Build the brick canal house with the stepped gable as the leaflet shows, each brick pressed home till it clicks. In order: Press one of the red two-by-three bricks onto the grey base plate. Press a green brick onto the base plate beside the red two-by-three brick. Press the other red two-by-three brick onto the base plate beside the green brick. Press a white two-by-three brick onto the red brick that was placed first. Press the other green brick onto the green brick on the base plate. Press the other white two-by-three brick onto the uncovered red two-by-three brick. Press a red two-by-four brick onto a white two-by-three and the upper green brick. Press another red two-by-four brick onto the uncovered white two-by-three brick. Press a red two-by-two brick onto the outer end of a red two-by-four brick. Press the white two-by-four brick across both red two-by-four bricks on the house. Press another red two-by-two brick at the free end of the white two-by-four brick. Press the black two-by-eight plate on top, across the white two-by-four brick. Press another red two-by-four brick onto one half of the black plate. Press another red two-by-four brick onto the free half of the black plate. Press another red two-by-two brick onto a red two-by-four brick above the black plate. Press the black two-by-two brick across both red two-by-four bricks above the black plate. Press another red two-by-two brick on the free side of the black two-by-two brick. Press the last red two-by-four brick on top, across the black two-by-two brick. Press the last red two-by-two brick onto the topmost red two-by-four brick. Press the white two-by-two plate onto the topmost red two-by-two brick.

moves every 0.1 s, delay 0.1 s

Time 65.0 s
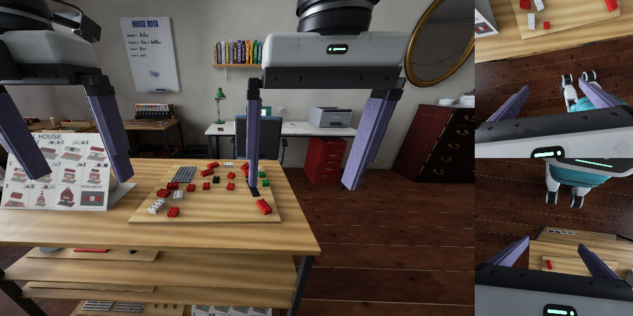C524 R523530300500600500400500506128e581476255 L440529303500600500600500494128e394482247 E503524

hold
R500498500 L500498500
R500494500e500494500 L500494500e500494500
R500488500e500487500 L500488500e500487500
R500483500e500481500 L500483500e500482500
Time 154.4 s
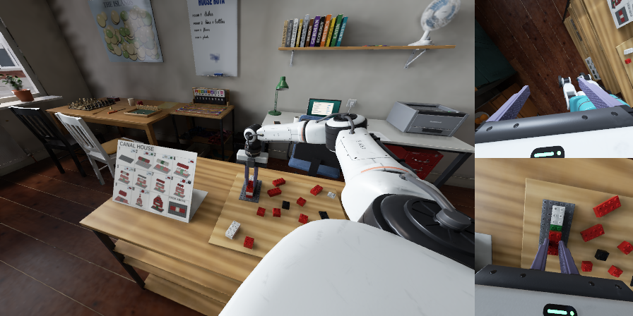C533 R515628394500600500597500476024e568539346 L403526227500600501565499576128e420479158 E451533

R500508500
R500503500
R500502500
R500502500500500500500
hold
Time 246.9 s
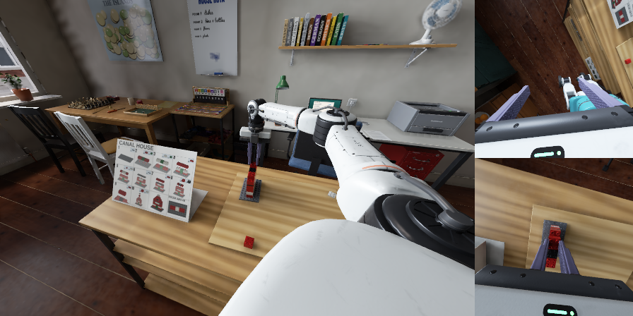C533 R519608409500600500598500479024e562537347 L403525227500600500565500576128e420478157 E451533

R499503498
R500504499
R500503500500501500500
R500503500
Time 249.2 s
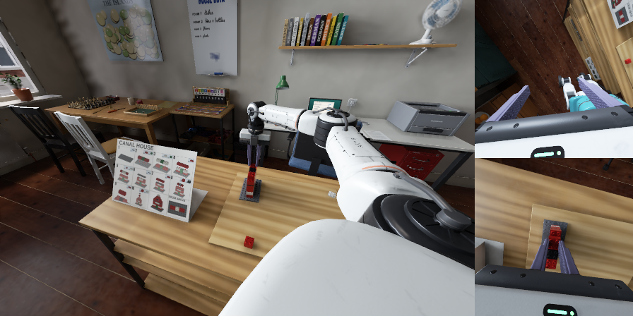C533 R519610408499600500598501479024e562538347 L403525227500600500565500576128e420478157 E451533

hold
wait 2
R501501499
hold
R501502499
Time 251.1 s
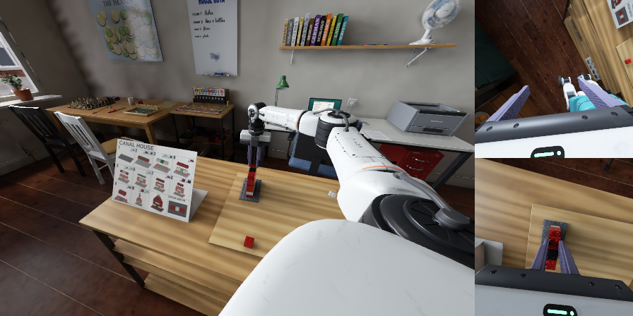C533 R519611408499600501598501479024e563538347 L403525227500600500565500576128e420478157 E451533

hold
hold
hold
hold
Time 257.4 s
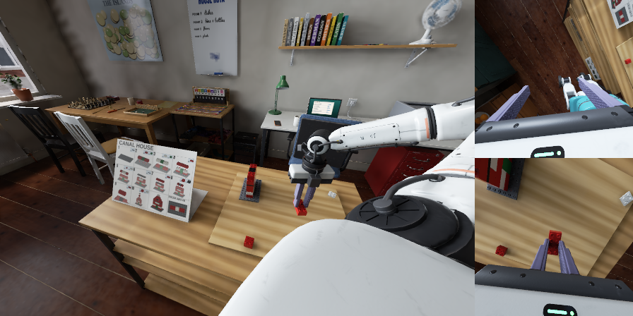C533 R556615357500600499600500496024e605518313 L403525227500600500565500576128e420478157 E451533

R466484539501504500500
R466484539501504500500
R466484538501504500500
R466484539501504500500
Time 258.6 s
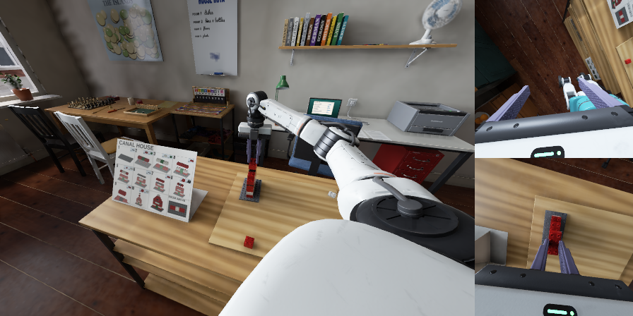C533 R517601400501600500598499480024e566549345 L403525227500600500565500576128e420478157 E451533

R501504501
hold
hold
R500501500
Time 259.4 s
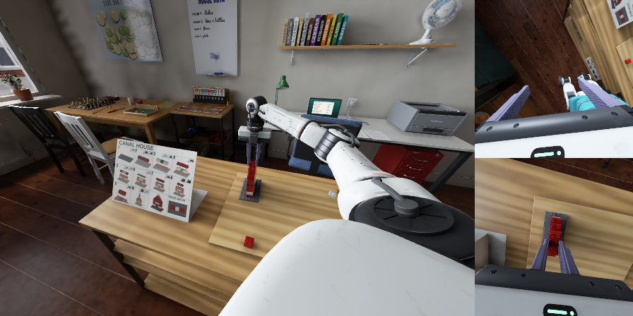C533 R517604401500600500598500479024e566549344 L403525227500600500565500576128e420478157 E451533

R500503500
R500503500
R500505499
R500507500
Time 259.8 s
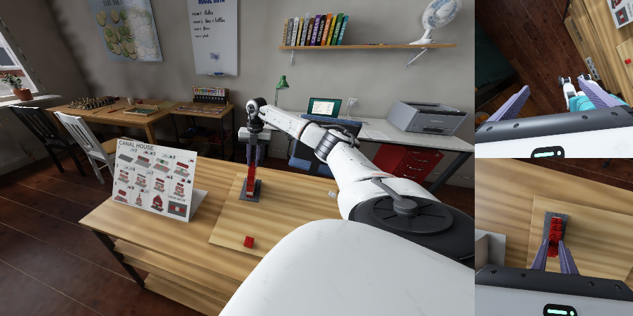C533 R517605401500600500598500479024e566549344 L403525227500600500565500576128e420478157 E451533

R500511500
R500515500
R500518500
R500516500499500499500
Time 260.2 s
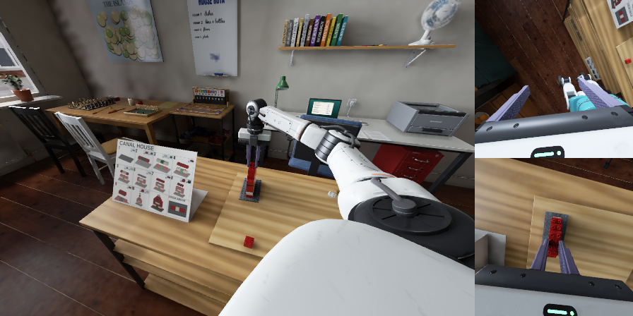C533 R517606401499600501598501479024e567550345 L403525227500600501565499576128e420478158 E451533

R500515500
R500509500
R500504500
R500502500
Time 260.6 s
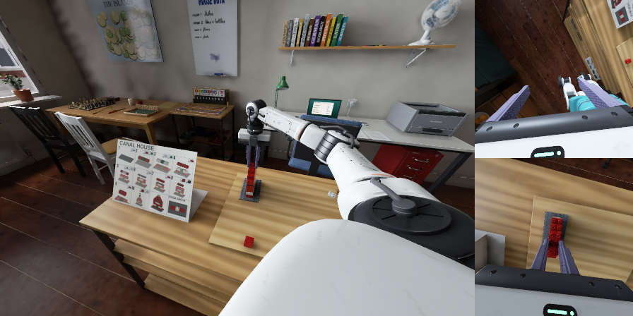C533 R517606401500600501598501478024e566550345 L403526227500600501565499576128e420478157 E451533

hold
hold
R500502500499500500516
hold
hold
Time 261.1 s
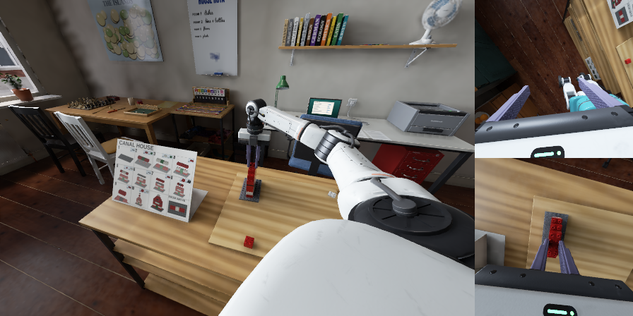C533 R517606401500600500598500478024e566550345 L403525227500600500565500576128e420478157 E451533

hold
R500501500500500500500
hold
R500493499
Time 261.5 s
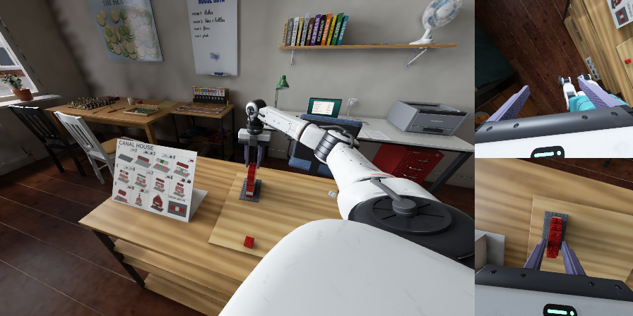C533 R517606400500600500598500478040e566550344 L403525227500600500565500576128e420478157 E451533

R500480497
R498476485500501500488
R497483467500502500500
R497496455
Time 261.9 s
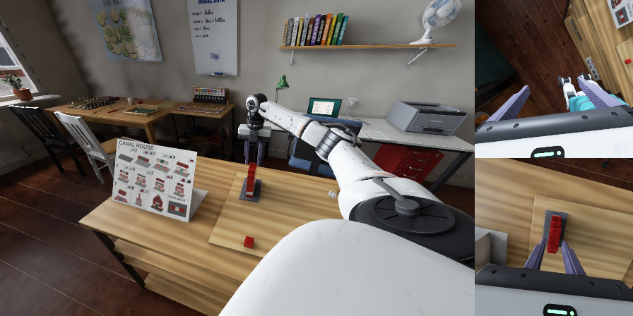C533 R517600398500600500598500478040e568548344 L403525227500600500565500576128e420478157 E451533

R496509451500501500500
R495518450499502500500
R495523451
R496525452499502500500
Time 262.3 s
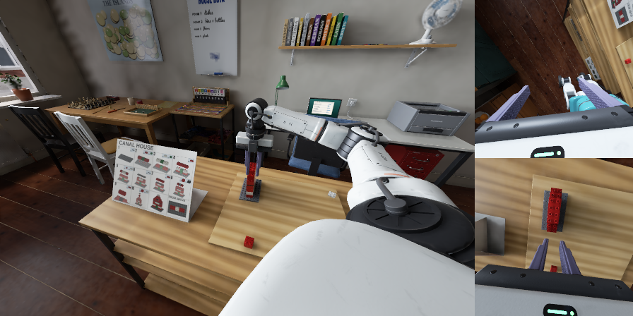C533 R515602377500600501597500476028e579545339 L403525227500600500565500576128e420478157 E451533

R496527453499502500500
R496528455
R496529456499502500500
R495530456
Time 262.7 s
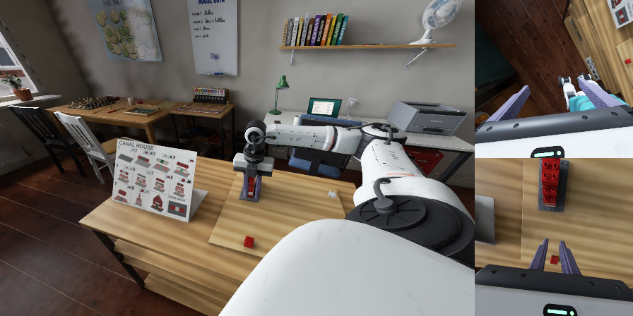C533 R513615355500600501596500473028e586543336 L403525227500600500565500576128e420478157 E451533

R496531457499501500500
R496529460499501501500
R497527465499502501500
R498522473500502500500
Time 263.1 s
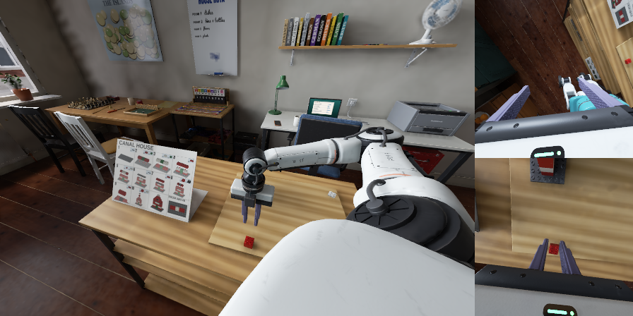C533 R511626338500600501596500471028e585545336 L403525227500600500565500576128e420478157 E451533

R498516483
R499510491499501500500
hold
R500501500
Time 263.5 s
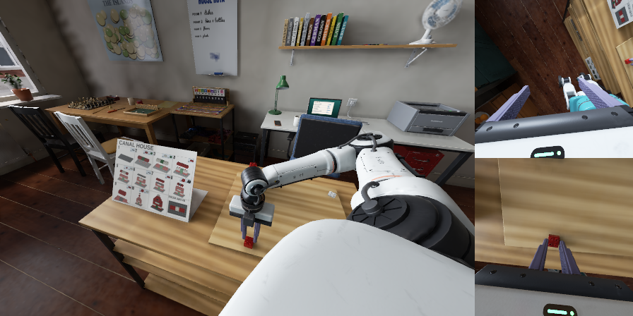C533 R511634330500600500595500468028e583549336 L403525227500600500565500576128e420478157 E451533

hold
hold
R499504500
R499508500500501500500
R499510500
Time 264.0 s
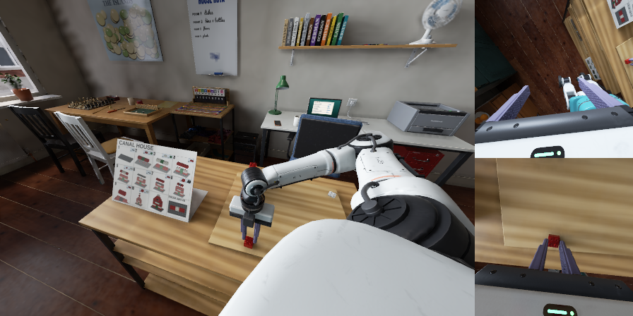C533 R510635330500600500595500468028e583550337 L403525227500600500565500576128e420478157 E451533

R500509500
R500506500
hold
hold
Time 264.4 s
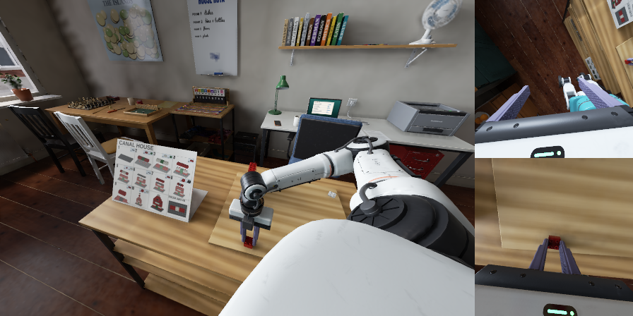C533 R510638330500600500595500468028e583551337 L403525227500600500565500576128e420478157 E451533

R500502500500500500471
hold
hold
hold
hold
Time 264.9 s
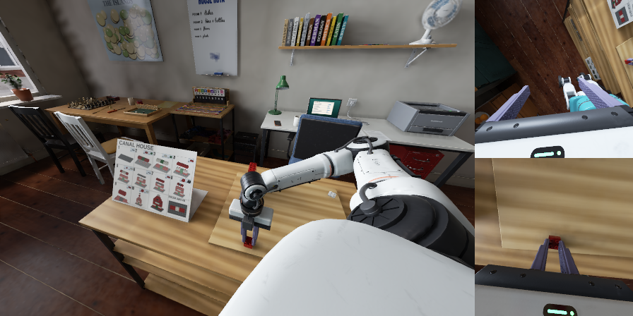C533 R510638330500600500595500468024e583551337 L403525227500600500565500576128e420478157 E451533

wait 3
R501489504500499500500
R501475509
R502465521500499500500
R503463533500498500500
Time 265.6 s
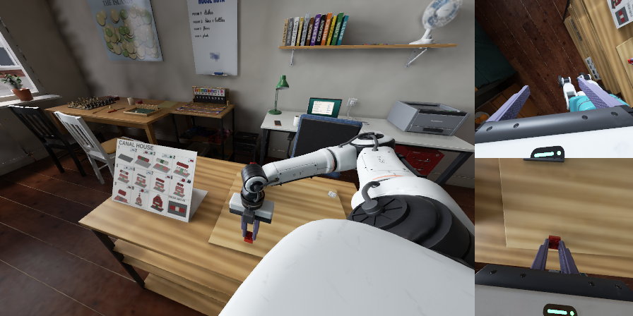C533 R511629335500600500595500469024e585547336 L403525227500600500565500576128e420478157 E451533

R504465541500498500500
R505468544500498500500
R505471546500498499500
R505472547500498499500
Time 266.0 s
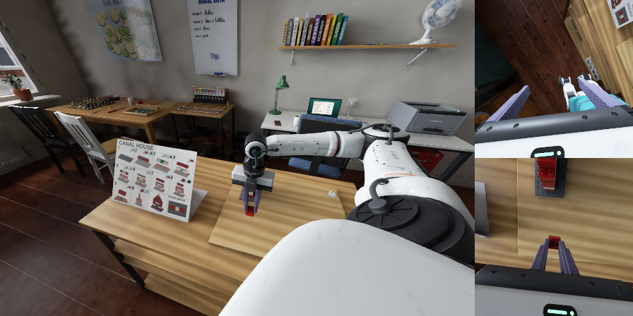C533 R513614353500600500596500472024e586543336 L403525227500600500565500576128e420478157 E451533

R504474547501498500500
R505475548501498500500
R505476549501498500500
R504477549501498500500e479505511
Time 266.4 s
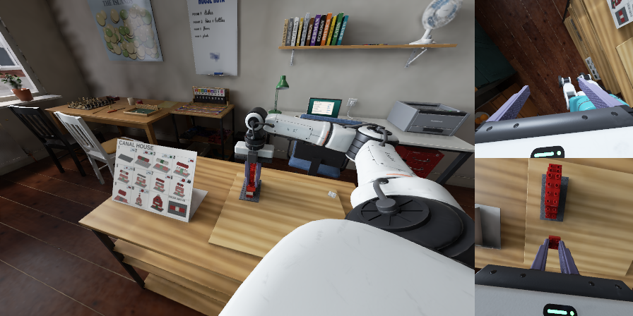C533 R515603374500600499597500475024e580546339 L403525227500600500565500576128e420478157 E451533

R505479550501498500500
R505480550501498499500
R504486544501498499500
R503493537502498499500
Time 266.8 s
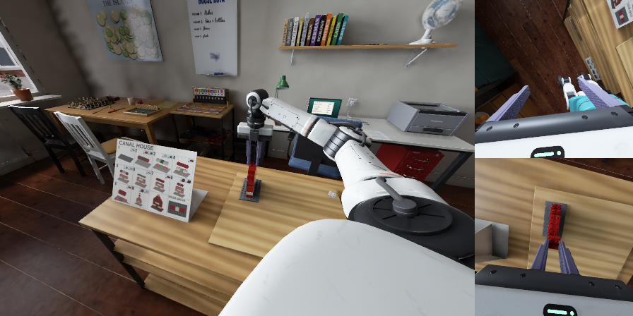C533 R517595395499600498598500478024e568547344 L403525227500600500565500576128e420478157 E451533

R503505522
R501514508
R501512501
hold
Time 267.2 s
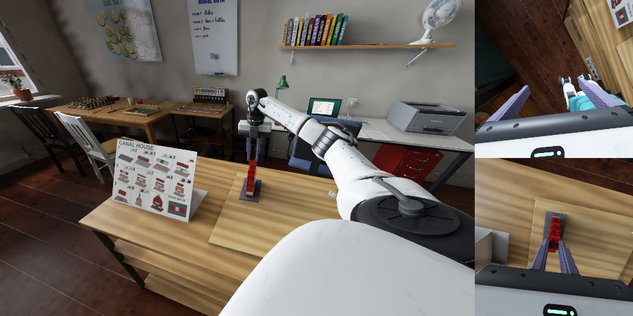C533 R517598400500600500598500479024e565548345 L403525227500600500565500576128e420478157 E451533

hold
R499500500
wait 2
R499501500
R499502499
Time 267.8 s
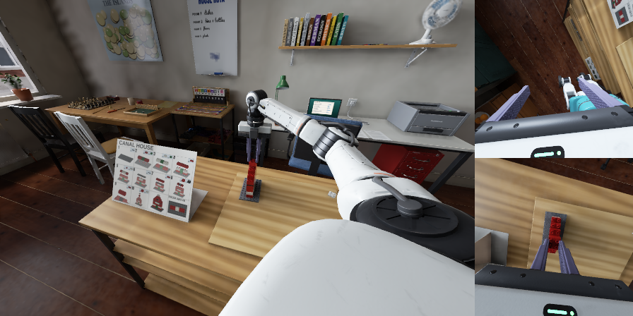C533 R517598400500600500598500479024e565548345 L403525227500600500565500576128e420478157 E451533

R500503499
R500503500
R500503500
R500503500
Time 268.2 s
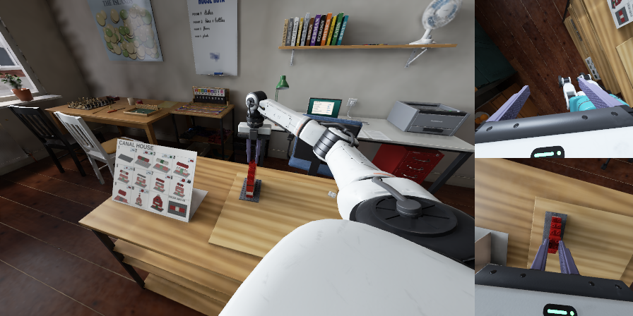C533 R517599400500600500598500479024e565549345 L403525227500600500565500576128e420478157 E451533

R500504500
R500505500
R500505500
R500507500
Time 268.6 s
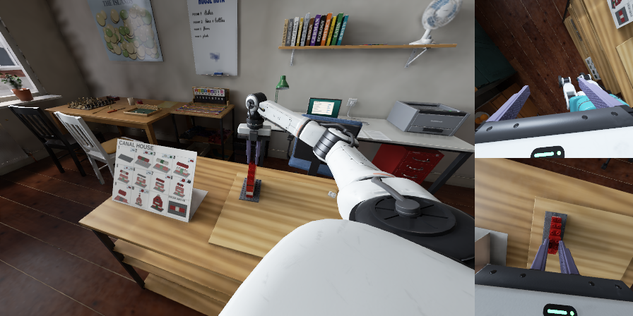C533 R517600400500600501598500479024e565549345 L403525227500600500565500576128e420478157 E451533

R500510500
R500511500
hold
hold
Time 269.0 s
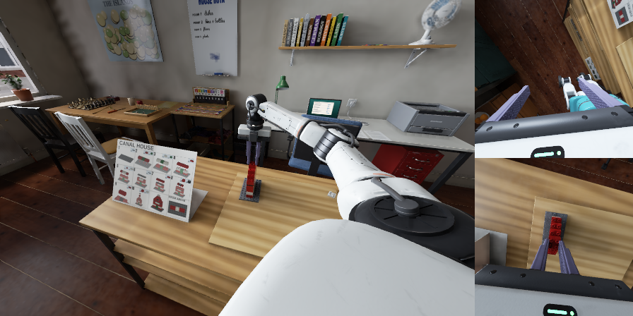C533 R517601401500600501598500479024e566549345 L403525227500600501565499576128e420478157 E451533

R500506500
R500503500
R500502500
hold
hold
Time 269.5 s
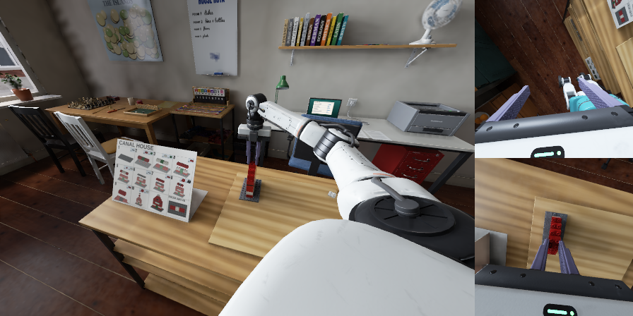C533 R517601400500600501598500479024e566549345 L403525227500600500565500576128e420478157 E451533

R500502500499500500516
hold
R500502500500500500500
hold
R502493500500501500500
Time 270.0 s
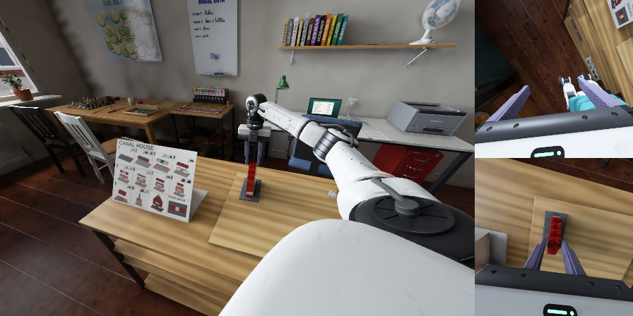C533 R517602400500600500598500479040e566549345 L403525227500600500565500576128e420478157 E451533

R505479499500503500500
R518476498500504500488
R537485496500505500500
R551498496500506500500
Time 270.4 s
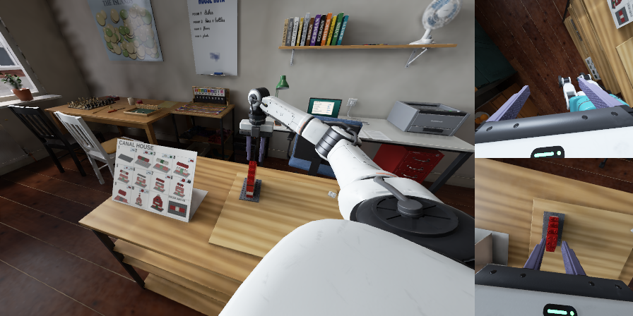C533 R523594400500600500597500475040e572546343 L403525227500600500565500576128e420478157 E451533

R554508495500506500500
R553514495499506500500
R552518495499506500500
R552520496500506500500
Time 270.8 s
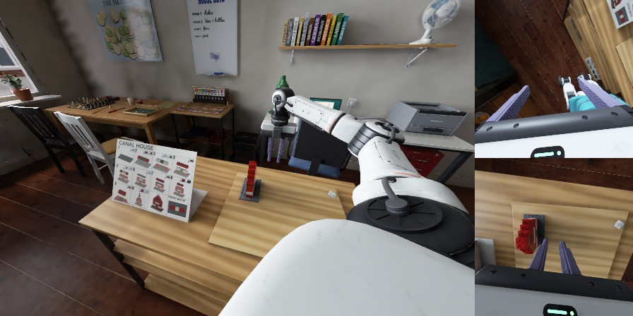C533 R546598398500600500594500466028e589538334 L403525227500600500565499576128e420478157 E451533

R551522496500506500500
R550523495500506500500
R550524495500507500500
R550524496500507500500
